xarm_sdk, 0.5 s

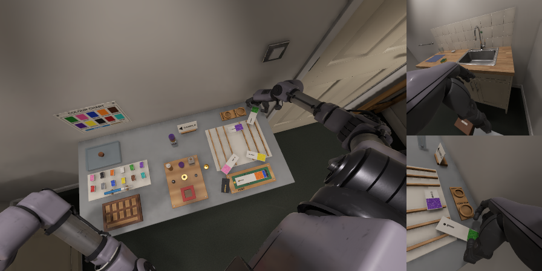R 339 -573 48, -11 9 -99, 97 20 -9, 28, tips 16 17 109, 24 76 110, 5 43 74, -11 40 66, -27 38 59. L 510 394 335, 40 14 -91, 12 -99 -10, 96, tips 15 12 123, 26 -105 124, 5 -106 125, -16 -106 122, -40 -102 103. Base. Camera 200 -40 887, 26 -26 -93, -71 -71 0
right.set_servo_cartesian([338.9, -573.4, 48.3, -174.7, -6.4, 101.3])
right.set_gripper_position(247)
right.move_thumb(15.6, 16.7, 108.7)
right.move_index(23.5, 75.9, 110.0)
right.move_middle(5.0, 43.1, 73.7)
right.move_ring(-11.3, 39.8, 66.0)
right.move_little(-27.0, 37.6, 59.4)
left.set_servo_cartesian([509.6, 393.9, 335.0, -173.8, -24.2, 4.6])
left.set_gripper_position(850)
left.move_thumb(15.0, 12.0, 123.1)
left.move_index(25.9, -105.4, 124.4)
left.move_middle(5.0, -106.2, 125.3)
left.move_ring(-16.1, -106.4, 121.7)
left.move_little(-39.7, -102.0, 103.2)
base.move(0.0, 0.0, 0.0)

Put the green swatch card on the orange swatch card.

right.set_servo_cartesian([342.4, -579.3, 45.5, -174.3, -6.4, 102.8])
right.set_gripper_position(250)
right.move_thumb(15.7, 17.4, 108.7)
right.move_index(23.5, 76.0, 110.0)
right.move_middle(5.0, 43.8, 73.1)
right.move_ring(-11.3, 39.8, 66.1)
right.move_little(-27.1, 37.6, 59.5)
left.set_servo_cartesian([509.3, 394.0, 334.8, -173.8, -24.1, 4.6])
base.move(0.1, -0.1, 0.0)
